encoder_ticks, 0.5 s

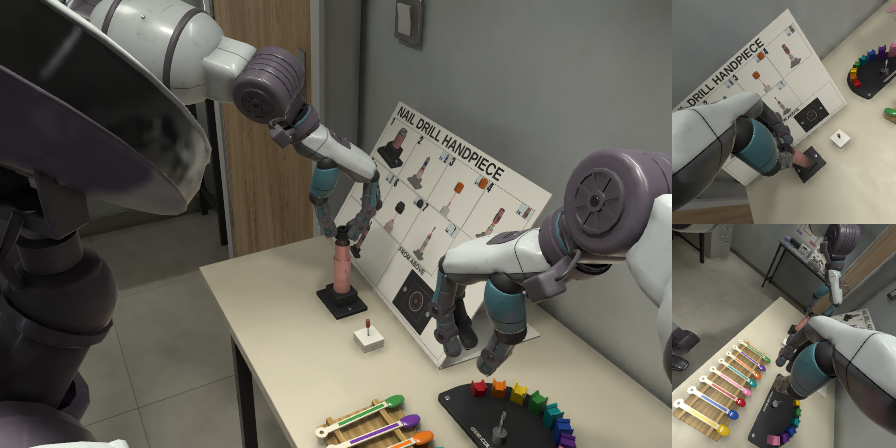R joints 139 55 -86 126 116 -62 -21, 543 -64 196, 1 -1 -100, 0 100 -1, 17, tips 21 39 153, 34 77 155, 9 77 154. L joints 16 115 24 131 88 -47 38, 608 284 154, -5 1 -100, -94 34 5, 15, tips 21 -39 153, 34 -73 155, 9 -77 154. Torso joints 279. Camera 155 -376 628, 48 72 -51, 84 -55 1
3629,2675,1067,3480,3371,1339,1812,17,21,39,153,34,77,155,9,77,154,2227,3355,2320,3537,3054,1511,2486,15,21,-39,153,34,-73,155,9,-77,154,279

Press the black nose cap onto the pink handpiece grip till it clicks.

3629,2675,1067,3480,3370,1339,1813,17,21,39,153,34,78,155,9,78,154,2224,3353,2317,3540,3045,1514,2490,0,23,-50,150,33,-68,153,9,-71,152,279
